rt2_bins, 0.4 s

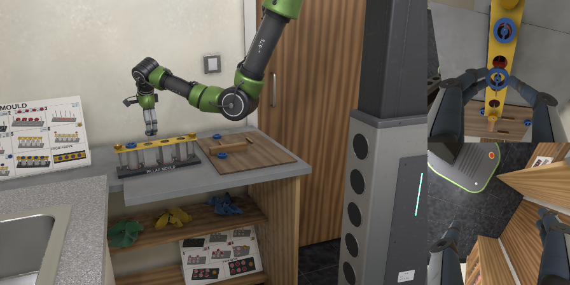R 179 -159 904, 26 16 -95, 72 62 30, 126, tips 0 -75 146, 12 74 147, -12 74 147. L 443 627 1018, 0 0 -100, 98 19 0, 32, tips 0 24 145, 12 -25 146, -12 -25 146. Base. Camera -814 583 1384, 93 -14 -33, -17 -98 -6

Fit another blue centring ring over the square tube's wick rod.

0 128 128 128 128 128 128 0 128 128 128 128 128 128 128 128 128 129 134 111 128 128 128 221 128 128 128 128 128 128 128 128 128 128 128 128
